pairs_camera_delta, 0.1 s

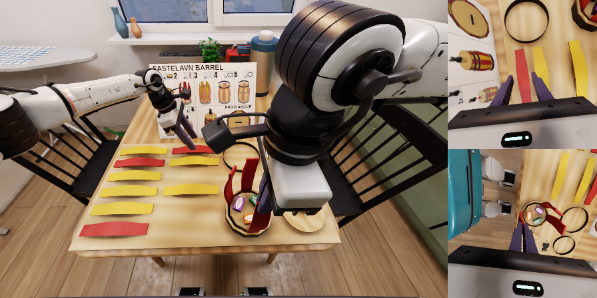R 76 103 319, 0 66 75, -3 -75 66, 5. L -120 -30 651, 34 61 71, 2 75 -66, 51. Base. Head 0 49. Camera 538, 0 -66 -75

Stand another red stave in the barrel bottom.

R: position x=-1 y=+0 z=+1 grip=-5 | L: position x=+0 y=+3 z=+4 | base forward=+0 left=+0 turn_left=+0.0 | head pan=-0.1 tilt=+0.0
